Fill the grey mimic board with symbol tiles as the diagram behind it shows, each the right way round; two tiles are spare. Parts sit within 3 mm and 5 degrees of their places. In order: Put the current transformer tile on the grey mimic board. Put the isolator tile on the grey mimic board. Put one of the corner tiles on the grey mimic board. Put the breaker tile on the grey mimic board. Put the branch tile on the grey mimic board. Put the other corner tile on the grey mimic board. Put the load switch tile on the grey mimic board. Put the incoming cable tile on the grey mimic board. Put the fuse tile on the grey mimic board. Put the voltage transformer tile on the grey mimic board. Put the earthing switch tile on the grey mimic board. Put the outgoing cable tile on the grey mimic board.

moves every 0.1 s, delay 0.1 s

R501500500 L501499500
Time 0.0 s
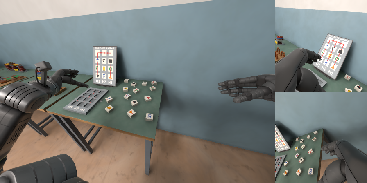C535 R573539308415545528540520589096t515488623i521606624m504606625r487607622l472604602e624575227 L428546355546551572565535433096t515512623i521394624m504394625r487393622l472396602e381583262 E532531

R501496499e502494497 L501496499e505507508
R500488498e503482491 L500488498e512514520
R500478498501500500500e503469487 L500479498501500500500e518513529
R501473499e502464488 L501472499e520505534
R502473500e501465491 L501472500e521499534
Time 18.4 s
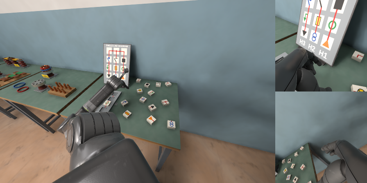C540 R607538277435545561574520564096t515488623i521606624m504606625r487607622l472604602e616567174 L479607405547580538559504419039t515491624i515416625m506456574r490460566l478461560e420599313 E557539

L546507525502520495500e510492524
L545508525501520495500e511490525
L545508525501520495500e512487528
L545508525501520494500e513483531
L546508526501520494500
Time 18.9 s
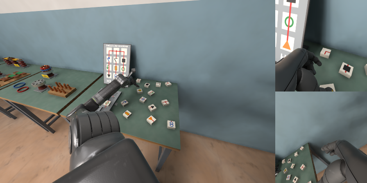C540 R607538277435545561574520564096t515488623i521606624m504606625r487607622l472604602e616567174 L503612417564574520528502404039t515491624i515416625m506456574r490460566l478461560e426593326 E557539

L547507526501520494500
L546507525500520495500
L540506524500518495500
L535504523500516496500
L533504522500514496500
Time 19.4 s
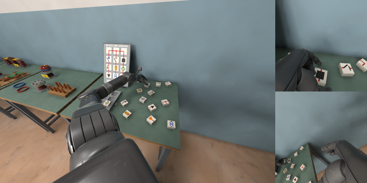C540 R607538276435545561574520564096t515488623i521606624m504606625r487607622l472604602e616567173 L524616428573568497496500400039t515491624i515416625m506456574r490460566l478461560e439583343 E557539

L535504521499514496500
L532503516499513496500
L525501510500510498500
L515500505500506499500
hold
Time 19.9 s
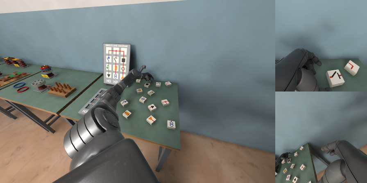C540 R607538276435545561574520564096t515488623i521606624m504606625r487607622l472604602e616567173 L537618435574565482477500403039t515491624i515416625m506456574r490460566l478461560e463587349 E557539

hold
hold
hold
hold
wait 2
L499497498
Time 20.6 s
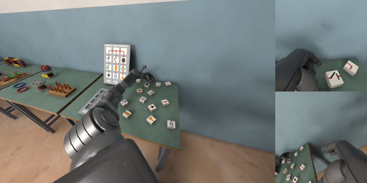C540 R607538276435545561574520564096t515488623i521606624m504606625r487607622l472604602e616567173 L538618435574564482477499403039t515491624i515416625m506456574r490460566l478461560e464587349 E557539

hold
hold
hold
L506500497
L513502496
L521506494
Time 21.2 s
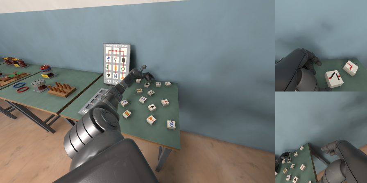C540 R607538276435545561574520564096t515488623i521606624m504606625r487607622l472604602e616567173 L539618435574564482477499403039t515491624i515416625m506456574r490460566l478461560e465588349 E557539

L523509493
L522512493501501500500
L516511495
L510510496
L504505498
